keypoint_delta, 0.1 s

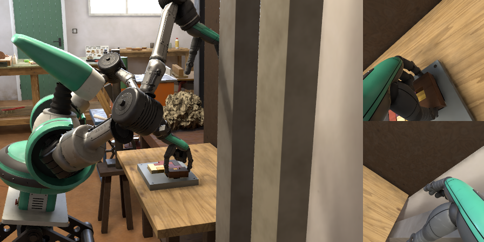R 73 149 1225, 0 100 0, 96 0 29, 96, tips 15 -12 123, 21 106 124, 4 106 125, -13 107 122, -28 104 102. L -14 534 1462, -6 100 -1, -95 -6 -30, 44, tips 15 -6 125, 15 -86 125, 6 -45 63, -10 -42 56, -22 -42 51. Base. Camera 584, 0 24 97, 100 0 0

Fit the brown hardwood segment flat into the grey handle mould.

R500500500 L501503501516501504487499495t503460492i504539491m500500500r500500500l501501501 B500500500
